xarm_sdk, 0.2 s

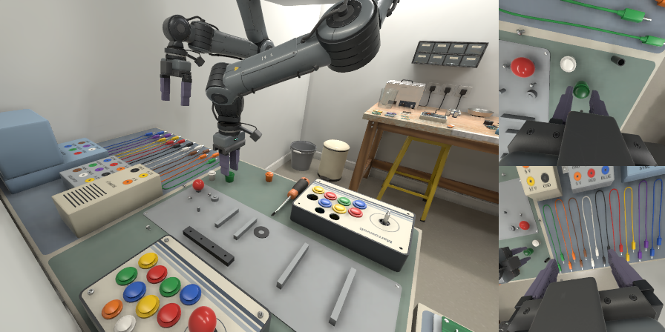R 275 -290 223, 17 0 -99, 0 -100 0, 94. L 272 -48 43, 0 0 -100, -100 0 0, 33. Base. Camera 750 375 400, -71 -51 -48, -60 80 4
right.set_servo_cartesian([274.7, -289.6, 222.8, -180.0, -9.7, 0.1])
right.set_gripper_position(850)
left.set_servo_cartesian([271.8, -48.3, 43.4, 179.8, 0.0, -90.1])
left.set_gripper_position(302)
base.move(0.0, 0.0, 0.0)

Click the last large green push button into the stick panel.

right.set_servo_cartesian([275.0, -289.7, 222.7, -180.0, -9.7, 0.1])
left.set_servo_cartesian([272.5, -47.1, 35.4, 180.0, -0.1, -89.9])
base.move(0.0, 0.1, 0.0)
